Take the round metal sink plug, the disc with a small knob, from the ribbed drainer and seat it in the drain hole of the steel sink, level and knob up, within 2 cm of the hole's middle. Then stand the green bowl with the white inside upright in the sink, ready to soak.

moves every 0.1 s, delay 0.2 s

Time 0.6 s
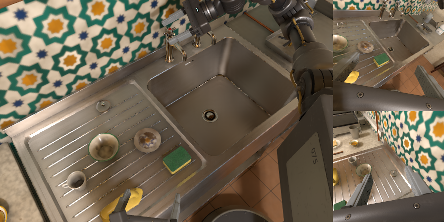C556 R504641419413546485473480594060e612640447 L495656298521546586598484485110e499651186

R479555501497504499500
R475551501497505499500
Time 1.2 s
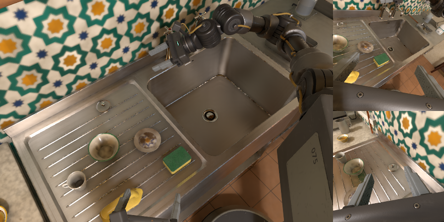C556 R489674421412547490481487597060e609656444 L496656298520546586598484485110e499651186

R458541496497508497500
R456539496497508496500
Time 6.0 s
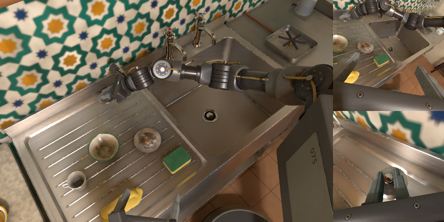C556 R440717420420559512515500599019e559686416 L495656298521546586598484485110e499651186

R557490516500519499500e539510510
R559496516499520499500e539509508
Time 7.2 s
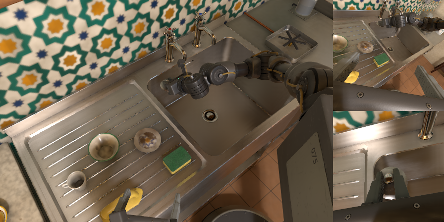C556 R508720438453561564581501559019e605684430 L496656298521546586598484485110e499651186

R547538513501516500500
R543542512500515500500
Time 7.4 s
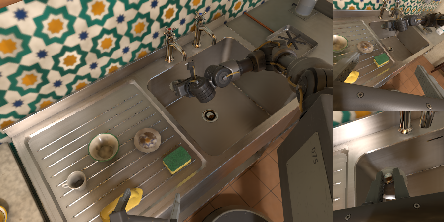C556 R518726441461561569587500549019e607676435 L496656298521546586598484485110e500651186

R539545511500514500500
R535549509500513500500
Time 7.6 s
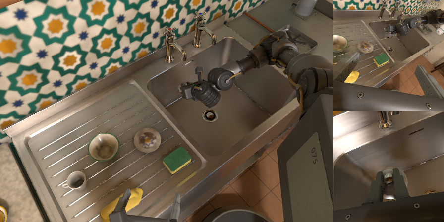C556 R528733443469560574592501538019e606671438 L495656298521546586598484485110e500651186

R531550508501511499500
R526554506500509499500
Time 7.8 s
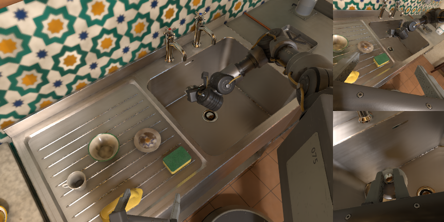C556 R536742446477560577596501528019e605670439 L495656298521546586598484485110e500651186

R522555504500507500500
R515552503500505500500
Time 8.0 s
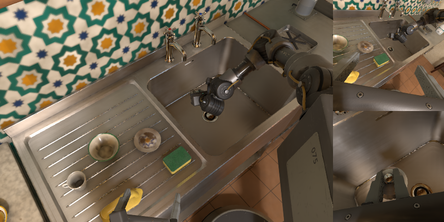C556 R542752448483559579598500521019e601672438 L495656298521546586598484485110e500651186

R511547502500504500500
R506539501
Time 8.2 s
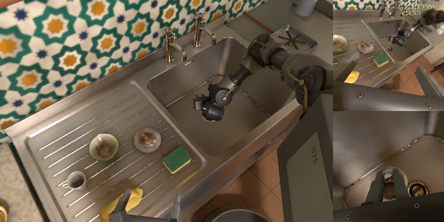C556 R547764449487559580599500515019e596675436 L495656298520546586598484485110e500651186

R503529500
R501516499
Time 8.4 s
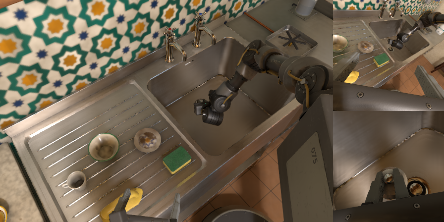C556 R549774449490559580599500512019e592680433 L495656298520546586598484485110e500651186

hold
hold
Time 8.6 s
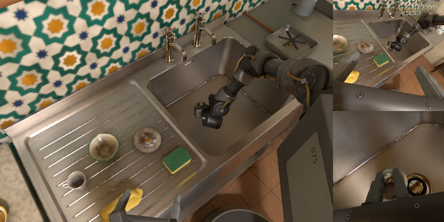C556 R550780450490559580599500512019e590683430 L495656298520546586598484485110e500651186

hold
hold
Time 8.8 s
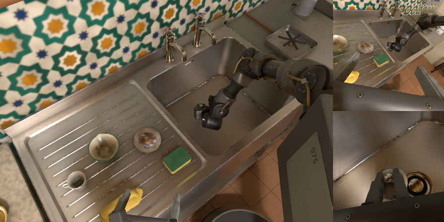C556 R550782449490559580599500512019e589684429 L495656298521546586598484485110e500651186

R508506502
R517513504
R526521506
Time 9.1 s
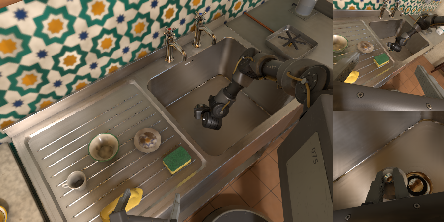C556 R550782449490559580599500512019e589684429 L495656298521546586598484485110e500651185

R529526507
R527529506
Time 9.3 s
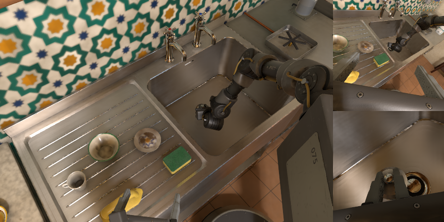C556 R553784450490559580599500512019e589685429 L495656298521546586598484485110e500651185

R521529504
R513525503
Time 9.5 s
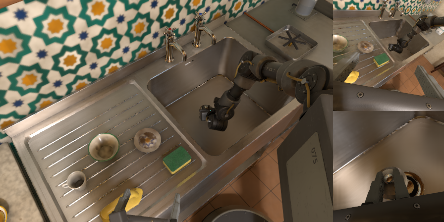C556 R559790452490559580599500512019e590686428 L495656298521546586598484485110e500651186

R507522501
R503517500
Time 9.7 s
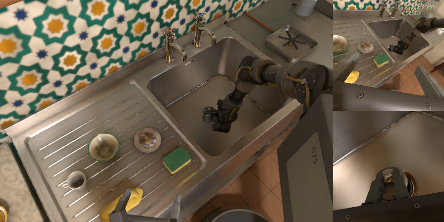C556 R563796453490559580599500512019e590690424 L495656298521546586598484485110e500651186

R502512499
R501506500
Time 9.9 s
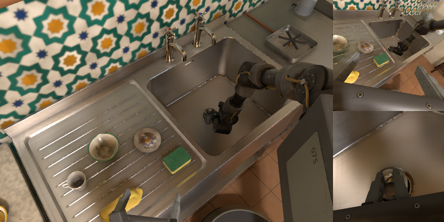C556 R565801453490559580599500512019e589694421 L495656298521546586598484485110e500651186

hold
hold
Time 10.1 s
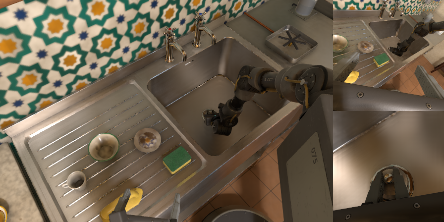C556 R565803453490559580599500512019e589696419 L495656298521546586598484485110e500651186

hold
R500502499500500500531
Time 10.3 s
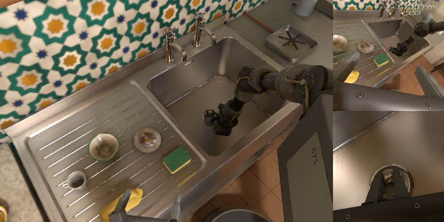C556 R565803453490559580599500512019e589696419 L495656298521546586598484485110e500651186

hold
hold
R500499501
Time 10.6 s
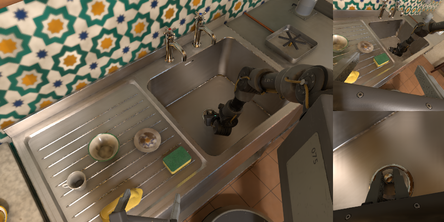C556 R565803453490559580599500512019e589696419 L495656298521546586598484485110e500651186

hold
hold
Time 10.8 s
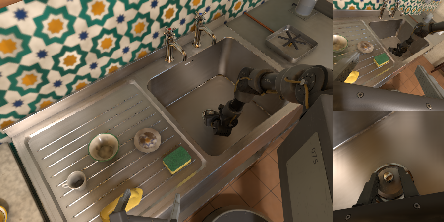C556 R566804453490559580599500512046e589697418 L495656298521546586598484485110e500651186

R500498500
R499489500
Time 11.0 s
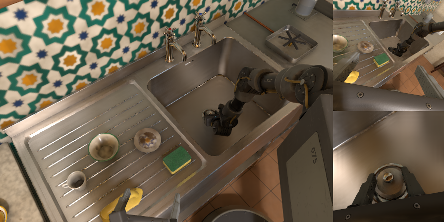C556 R566804453490559580599500512050e589696418 L495656298521546586598484485110e500651186

R497478500499499500500
R493465499499498500500
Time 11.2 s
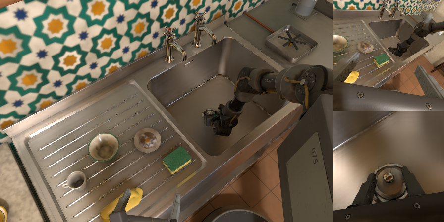C556 R566804453490559580599500512050e589696419 L495656298521546586598484485110e500651186

R489455497499497501500
R482448494499496502500
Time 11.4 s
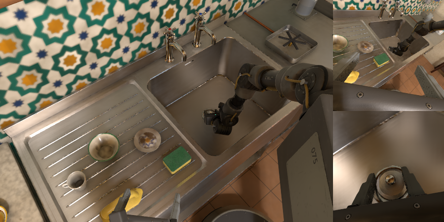C556 R565799453490559580599500512050e590693422 L495656298521546586598484485110e500651186

R479447493498495502500
R475446492498493502500
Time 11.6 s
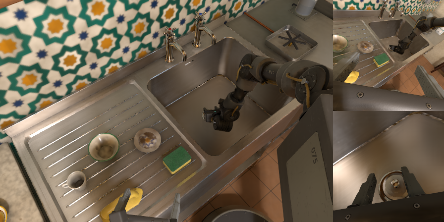C556 R563791452488560579599501514050e590685428 L495656298521546586598484485110e500651186

R473448491498492502500
R469449488498491503500
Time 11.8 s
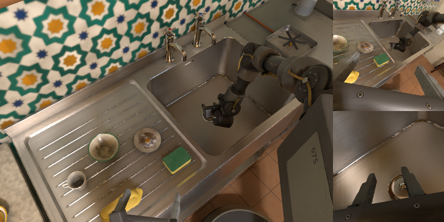C556 R559780451484561578598503518050e591677434 L495656298521546586598484485110e500651186

R468451486498491503500
R466452485498490504500
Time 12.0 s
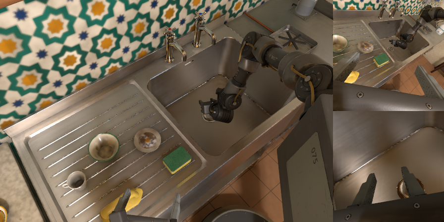C556 R553769449479562576597504523050e590669439 L495656298521546586598484485110e500651186

R464452484498489504500
R461454482497488504500
